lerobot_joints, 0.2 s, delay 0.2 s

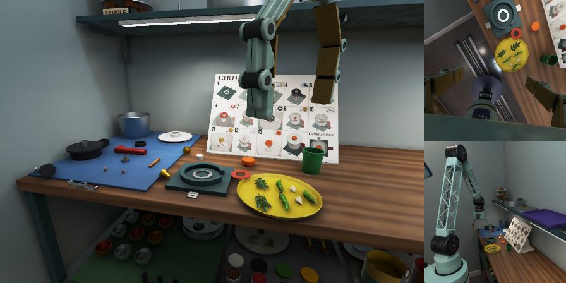R joints 5 17 135 -2 28 -3, 522 -46 214, -1 -1 -100, 0 -100 1, 176. Torso joints 154. Camera 369 264 266, 71 -64 -30, -67 -74 1
{"j1.pos": 4.8, "j2.pos": 17.4, "j3.pos": 135.0, "j4.pos": -1.8, "j5.pos": 27.9, "j6.pos": -3.3, "grip.pos": 100, "t1.pos": 154.0}

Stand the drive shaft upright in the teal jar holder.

{"j1.pos": 5.4, "j2.pos": 17.3, "j3.pos": 135.1, "j4.pos": 0.0, "j5.pos": 27.5, "j6.pos": -5.4, "grip.pos": 100, "t1.pos": 154.0}
